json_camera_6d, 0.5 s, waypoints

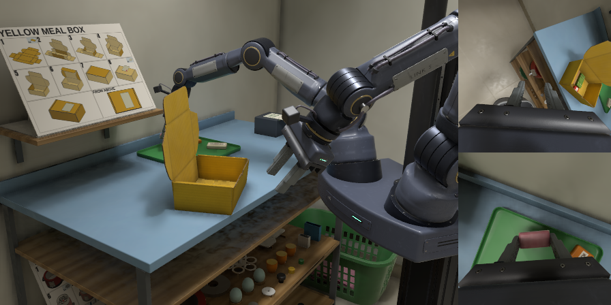R -233 -72 1700, -35 87 34, 17 -30 94, 59. L 98 51 907, -53 71 47, -28 -67 69, 40. Base. Camera 1346, 1 -95 -31
{"right": {"position": [-0.233, -0.072, 1.700], "rotation": [-0.922, -0.384, 0.048, 0.174, -0.301, 0.938], "gripper": 0.059}, "left": {"position": [0.098, 0.051, 0.907], "rotation": [-0.804, -0.232, -0.548, -0.278, -0.668, 0.690], "gripper": 0.040}, "base": [0.000, 0.000, 0.000]}

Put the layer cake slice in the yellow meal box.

{"right": {"position": [-0.095, -0.074, 1.597], "rotation": [-0.925, -0.375, 0.059, 0.183, -0.304, 0.935], "gripper": 0.057}, "left": {"position": [0.098, 0.051, 0.907], "rotation": [-0.804, -0.232, -0.548, -0.278, -0.669, 0.690], "gripper": 0.040}, "base": [0.000, 0.000, 0.000]}
